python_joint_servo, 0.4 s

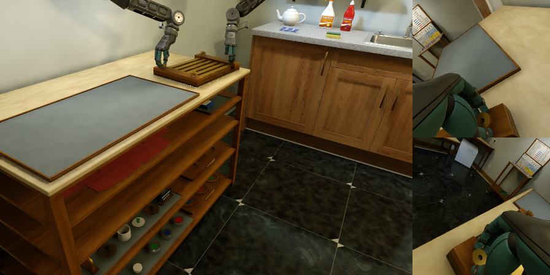R joints 12 69 -81 118 73 -47 -97, 88 -239 881, 1 -1 -100, -72 69 -1, 22, tips 14 28 124, 24 64 125, 7 64 125, -10 42 56. L joints 44 25 -112 106 57 -98 -143, 165 141 882, 0 -1 -100, 49 -87 1, 23, tips 15 -27 125, 24 -64 126, 6 -65 125, -11 -43 56. Torso joints 580. Base. Camera -1090 826 1295, 68 -53 -50, -59 -80 5
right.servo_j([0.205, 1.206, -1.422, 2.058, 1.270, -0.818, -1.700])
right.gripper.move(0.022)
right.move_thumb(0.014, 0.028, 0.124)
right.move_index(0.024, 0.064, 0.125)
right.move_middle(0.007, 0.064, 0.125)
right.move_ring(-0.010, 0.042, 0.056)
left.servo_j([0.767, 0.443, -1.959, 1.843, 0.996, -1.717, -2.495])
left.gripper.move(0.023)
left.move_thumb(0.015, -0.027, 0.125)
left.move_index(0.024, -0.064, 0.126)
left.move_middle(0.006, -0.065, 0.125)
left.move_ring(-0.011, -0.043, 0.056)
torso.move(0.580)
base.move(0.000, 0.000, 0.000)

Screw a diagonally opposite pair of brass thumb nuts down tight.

right.servo_j([0.157, 1.255, -1.404, 2.067, 1.301, -0.671, -1.619])
right.gripper.move(0.007)
right.move_thumb(0.018, 0.042, 0.120)
right.move_index(0.023, 0.058, 0.123)
right.move_middle(0.006, 0.058, 0.123)
right.move_ring(-0.011, 0.043, 0.055)
left.servo_j([0.794, 0.401, -2.030, 1.855, 0.937, -1.753, -2.583])
left.gripper.move(0.007)
left.move_thumb(0.015, -0.038, 0.122)
left.move_index(0.023, -0.058, 0.124)
left.move_middle(0.006, -0.061, 0.124)
